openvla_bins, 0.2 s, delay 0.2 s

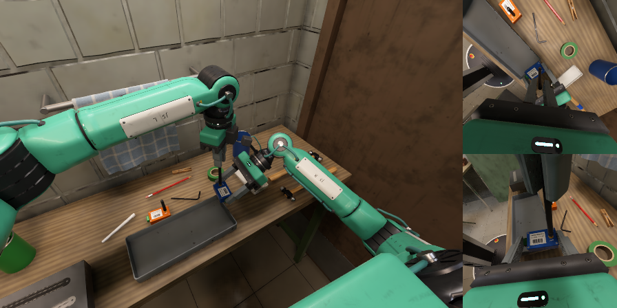R -20 108 636, -77 63 8, -42 -59 69, 69. L -31 16 580, -1 75 66, 38 -61 70, 14. Base. Head -24 41. Camera 587, 0 -75 -66

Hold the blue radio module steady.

128 128 128 128 128 128 138 128 128 128 129 60 66 33 128 128 128 128 128
